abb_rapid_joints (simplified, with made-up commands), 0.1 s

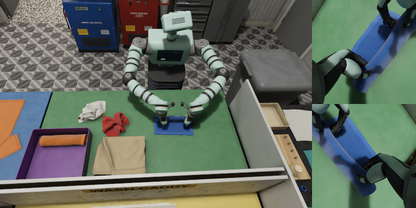R joints 92 34 -67 66 119 -104 76, 580 -54 850, -60 1 -80, 79 15 -59, 12, tips 13 27 104, 18 52 105, 3 52 105. L joints 101 42 -88 70 129 -89 65, 580 97 850, -60 0 -80, -79 17 59, 12, tips 12 -27 105, 18 -51 105, 4 -52 105. Torso joints 162. Base. Camera 1237 -173 1953, -58 5 -81, 2 100 5
T_ROB_R: MoveAbsJ [92.4,33.6,-67.2,65.6,119.1,-104.2,76.3], v10, fine, tool0;
T_ROB_R: g_MoveTo 11.9;
T_ROB_R: Set_thumb [12.5,27.5,104.1];
T_ROB_R: Set_index [17.9,51.8,105.2];
T_ROB_R: Set_middle [3.4,52.2,105.0];
T_ROB_L: MoveAbsJ [101.4,42.4,-87.6,70.2,129.0,-88.7,65.3], v10, fine, tool0;
T_ROB_L: g_MoveTo 11.9;
T_ROB_L: Set_thumb [12.4,-27.3,104.7];
T_ROB_L: Set_index [17.9,-51.4,105.3];
T_ROB_L: Set_middle [3.9,-52.2,104.9];
Set_torso [161.5];
Set_base [0.0,0.0,0.0];

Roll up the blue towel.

T_ROB_R: MoveAbsJ [93.0,30.2,-66.9,57.5,122.0,-106.6,72.8], v400, fine, tool0;
T_ROB_R: g_MoveTo 10.2;
T_ROB_R: Set_thumb [12.4,28.5,103.8];
T_ROB_R: Set_index [17.9,51.0,105.0];
T_ROB_R: Set_middle [3.4,51.7,104.8];
T_ROB_L: MoveAbsJ [100.8,39.0,-87.3,62.6,133.1,-92.6,62.6], v400, fine, tool0;
T_ROB_L: g_MoveTo 9.6;
T_ROB_L: Set_thumb [12.5,-29.5,104.1];
T_ROB_L: Set_index [17.8,-50.8,105.2];
T_ROB_L: Set_middle [4.0,-51.5,104.7];
